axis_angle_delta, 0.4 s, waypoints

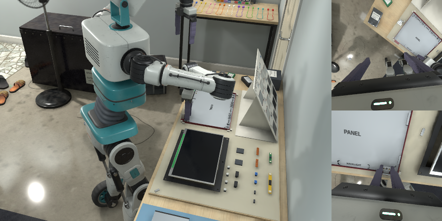R 330 -162 29, 1 0 -100, -71 -71 0, 27. L 473 119 312, 0 0 -100, 0 -100 0, 128. Base. Camera -442 -1261 1003, 41 70 -58, 87 -50 1

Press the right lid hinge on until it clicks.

right position: 1.2 0.1 4.4; rotation: 0.29 0.61 -0.74 0.3; gripper: 1.6
left position: 0.2 0.0 0.0; rotation: 0.07 1.00 -0.02 0.1
base: 0.0 0.0 0.0
